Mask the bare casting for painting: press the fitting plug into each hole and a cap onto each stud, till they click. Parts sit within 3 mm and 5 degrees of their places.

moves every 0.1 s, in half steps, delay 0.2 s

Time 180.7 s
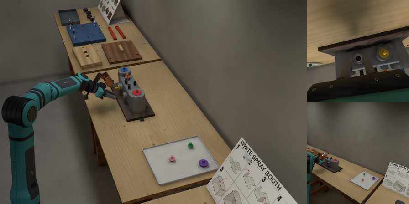C536 R442819695570567525467500594030

R579498386485498541500
R582498389485498541500
R588498391485500541500
R589500394485500541500
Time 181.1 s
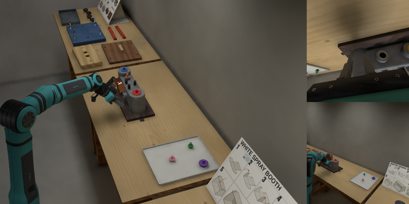C536 R453819679555581520466500594030

R592500397484500543500
R595502400484498543500
R599500404484498543500
R600500406485500541500
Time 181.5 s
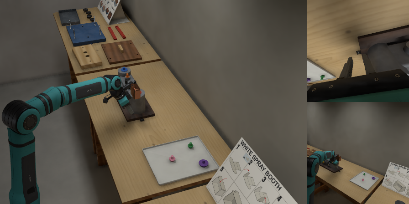C536 R468820662534593513466500594030

R600502407485500541500
R603502410483500541500
R605504411483500541500
R608504416483500541500
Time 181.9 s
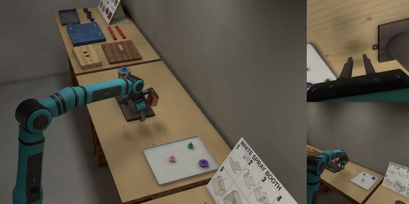C536 R484820648512599505466499594030

R608504416485500541500
R609504419485498539500
R611506419484498537500
R612508422484498537500
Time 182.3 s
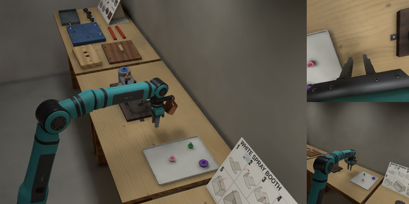C536 R504821633486599496465499594030

R615508426485500535500
R617510429485500533500
R615512432487500529500
R611514437490500522500
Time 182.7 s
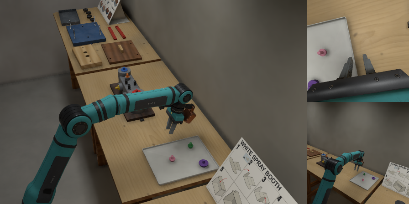C536 R522823621468594489465499594030

R605516443
R583518456
R561518469
R534512483
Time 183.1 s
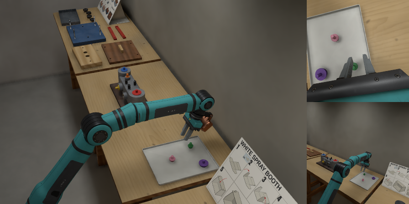C536 R537825613461591486465499594030

hold
hold
hold
hold
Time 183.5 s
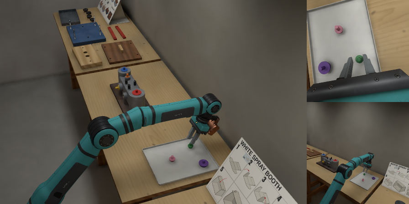C536 R542827611461591485465500594030

hold
hold
R497498501
R497498503
hold
R497498501
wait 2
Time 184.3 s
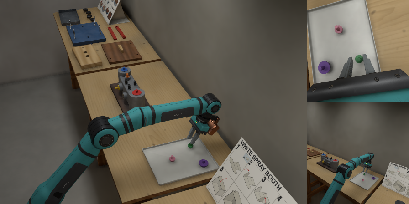C536 R542827612461591485465500594030

R498514499
R500528500
R500536500
R498530499
R498518499
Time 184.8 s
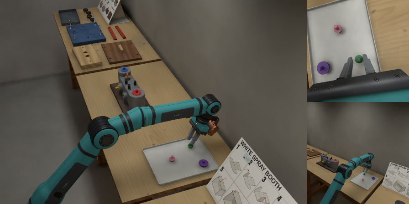C536 R542831612461591485465500594030

hold
hold
hold
hold
